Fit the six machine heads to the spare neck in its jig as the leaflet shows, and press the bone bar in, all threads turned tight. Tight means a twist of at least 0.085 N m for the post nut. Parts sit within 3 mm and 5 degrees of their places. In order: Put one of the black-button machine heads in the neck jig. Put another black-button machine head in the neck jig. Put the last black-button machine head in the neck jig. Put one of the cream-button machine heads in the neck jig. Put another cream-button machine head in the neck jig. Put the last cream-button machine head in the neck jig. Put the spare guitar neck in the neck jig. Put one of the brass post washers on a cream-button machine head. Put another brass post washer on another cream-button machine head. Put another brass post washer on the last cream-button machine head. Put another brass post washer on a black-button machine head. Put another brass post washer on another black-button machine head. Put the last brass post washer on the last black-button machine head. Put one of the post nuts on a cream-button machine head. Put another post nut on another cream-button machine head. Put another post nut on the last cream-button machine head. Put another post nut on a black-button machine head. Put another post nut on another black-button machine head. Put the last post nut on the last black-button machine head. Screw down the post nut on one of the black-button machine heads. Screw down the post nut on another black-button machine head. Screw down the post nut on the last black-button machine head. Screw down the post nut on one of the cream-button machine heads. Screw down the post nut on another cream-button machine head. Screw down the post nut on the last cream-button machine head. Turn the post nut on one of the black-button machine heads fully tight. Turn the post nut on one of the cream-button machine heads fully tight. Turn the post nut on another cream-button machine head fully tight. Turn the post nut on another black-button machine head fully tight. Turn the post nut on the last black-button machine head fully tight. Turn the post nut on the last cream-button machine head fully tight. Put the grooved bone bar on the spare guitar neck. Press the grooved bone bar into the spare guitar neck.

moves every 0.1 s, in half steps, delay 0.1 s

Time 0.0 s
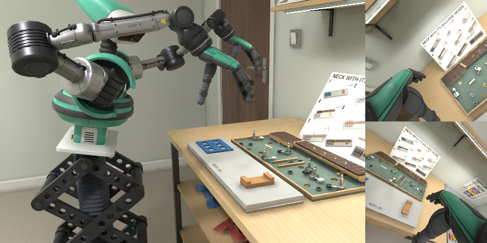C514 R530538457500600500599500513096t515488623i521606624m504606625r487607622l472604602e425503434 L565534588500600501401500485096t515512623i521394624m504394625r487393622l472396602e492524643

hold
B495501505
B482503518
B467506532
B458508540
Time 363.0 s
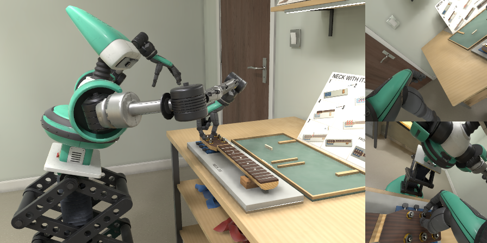C514 R525590548500600501402500519003t515533624i516560626m506543574r490540566l479539560e508544477 L484551633500600501404500473096t515512623i521394624m504394625r487393622l472396602e415547682

Rt502517495i502487495l501500497
R498498500500514500500m500500497r500500497
R498498500500538500500m500500497r500500497l501501498
R498500500500570500500m500500497l500500498e477498448
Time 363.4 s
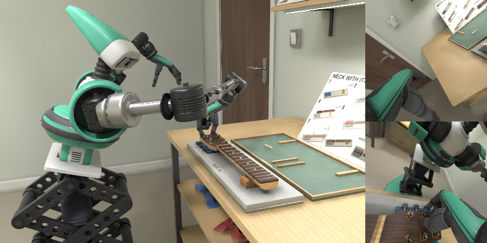C514 R525590548500600500404500529001t515535624i516559625m507544570r490540562l479540557e507544475 L484551633500600501404500473096t515512623i521394624m504394625r487393622l472396602e415547682

R500500500500596500500t502515495m500500497r500500497l500500498
R500498500500614500500m500500497r500500497l500500498e449496412
R500498500502622500500
R500498500502622500500m500500497r500501497l500501498
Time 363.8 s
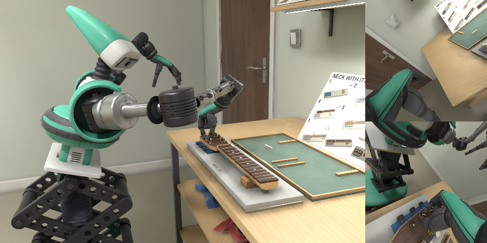C514 R525590548500600499448501586001t514535624i516559625m507544567r490540559l479540554e498544459 L484551632500600501404500473096t515512623i521394624m504394625r487393622l472396602e415547682

R500498500502618498500e439496431
R500498500502614498500
R500498500502608500500m500501498r499501499l500501498
R500498500502604500500e473488481
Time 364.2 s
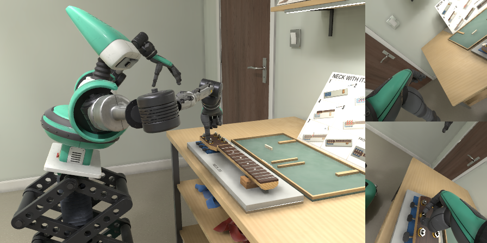C514 R525590548500600500524500597001t514535624i516559625m507544564r490541557l478541552e488543448 L484551632500600501404500473096t515512623i521394624m504394625r487393622l472396602e415547682

R500500502502600500500
R500498502500600498500r500502499
R502498500500598500500e524470529
R502498500500594500500
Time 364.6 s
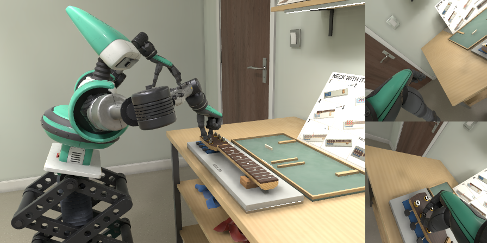C514 R525590548500600500575500566002t513535624i516559625m507545563r490543556l478542551e487541448 L484551632500600501404500473096t515512623i521394624m504394625r487393622l472396602e415547682

R502498500500588498500
R502500500498582498500e544462565
R504498500498574500500t505515495
R504498498498568500500
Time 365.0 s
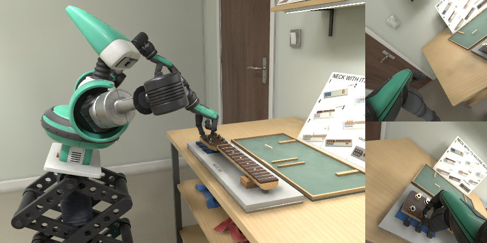C514 R525590548500600502599499514002t512535624i516559625m507545563r490543556l478542551e494534457 L484551632500600501404500473096t515512623i521394624m504394625r487393622l472396602e415547682

R502498498498562500500e530472561
R502498498496558500500
R502498498496552500500t507516495i502489496
R502500500498546500500
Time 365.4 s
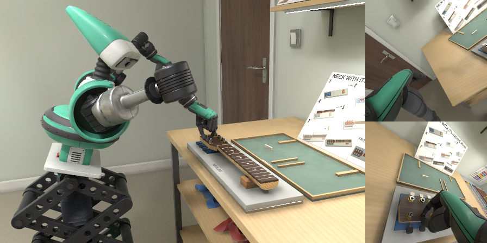C514 R525590548500600501596500473002t512535624i516558625m507545563r490543556l478542551e500529469 L484551633500600501404500473096t515512623i521394624m504394625r487393622l472396602e415547682

R502500500498534500500
R502498498498520500500
Rt509516495
hold
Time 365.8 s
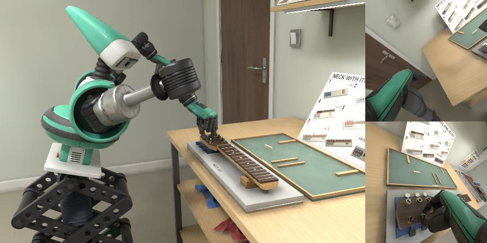C514 R525590548501600501589500455002t511535624i517558625m507545563r490543556l478542551e503528475 L484551633500600501404500473096t515512623i521394624m504394625r487393622l472396602e415547682

hold
R502500500498512502500e502490514
R500500500500524502500t510517495
R500500500500532500500
R500500500498532500500e505486528
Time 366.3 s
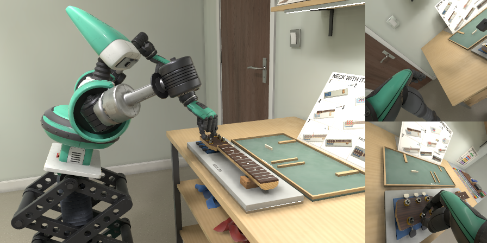C514 R525590548501600501584500446002t512534624i516558625m507545563r490543556l478542551e504526479 L484551632500600501404500473096t515512623i521394624m504394625r487393622l472396602e415547682

R502500500498530502500e498472532
R502498502498526502500e496470529
R504500503500516500500t510516495i501490497
hold
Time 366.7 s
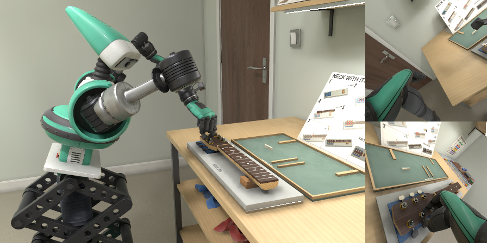C514 R524590548500600501574500433001t513535624i516558625m507545563r490543556l478542551e503523483 L484551632500600501404501473096t515512623i521394624m504394625r487393622l472396602e415547682

hold
hold
R504500503498502500500t505508498i500495499
R504500501498504500500t500501500i500501500
